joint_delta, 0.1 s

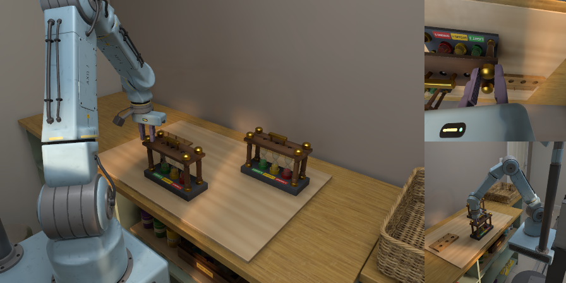R joints -50 26 -18 115 -1 47 -5, 417 260 167, -1 0 -100, -30 95 0, 25. Torso joints 571. Base. Camera -135 -514 614, 67 59 -45, 65 -76 -1

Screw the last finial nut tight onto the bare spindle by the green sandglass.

R453517427490551514724475 B500500500
